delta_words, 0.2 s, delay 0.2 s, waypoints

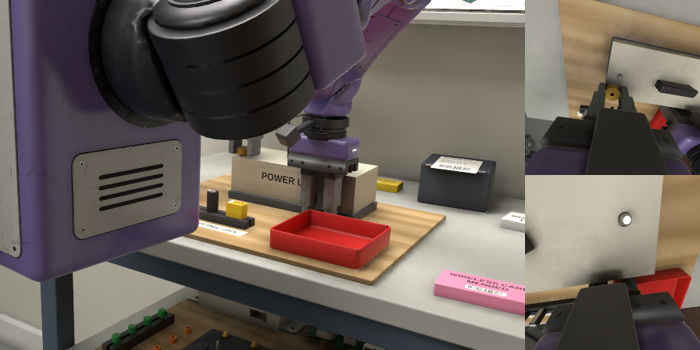R 99 267 883, 0 100 0, 86 0 -52, 25. L -21 191 1012, -1 100 0, 86 0 -51, 27. Base. Camera 288, 1 23 97, 100 -5 0

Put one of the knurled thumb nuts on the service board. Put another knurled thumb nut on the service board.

R right 0 ccw 1 close 4 L up 10 near 1 close 5 B501500500
